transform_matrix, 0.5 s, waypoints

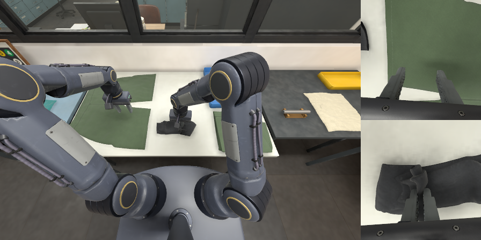R 414 -1 823, 0 -1 -100, 10 99 -1, 8. L 446 292 923, 0 0 -100, 1 100 0, 50. Base. Head 0 58. Camera 42 1 1474, 53 0 -85, 0 -100 0
right matrix: -0.995 0.101 -0.004 0.414 0.101 0.995 -0.007 -0.001 0.003 -0.007 -1.000 0.823; gripper: 0.008
left matrix: -1.000 0.007 0.000 0.446 0.007 1.000 0.003 0.292 0.000 0.003 -1.000 0.923; gripper: 0.050
base: 0.000 0.000 0.000
head: -0.001 1.011

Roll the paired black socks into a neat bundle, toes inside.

right matrix: -0.995 0.097 -0.002 0.414 0.097 0.995 -0.007 -0.001 0.002 -0.007 -1.000 0.821
head: -0.002 1.011
